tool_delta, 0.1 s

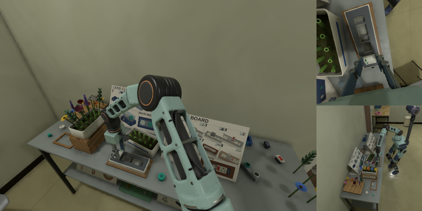R -219 670 503, 0 100 1, -32 1 -95, 44. Base. Camera 1536, 0 57 82, 100 0 0

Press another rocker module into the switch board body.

R500500504500500500490
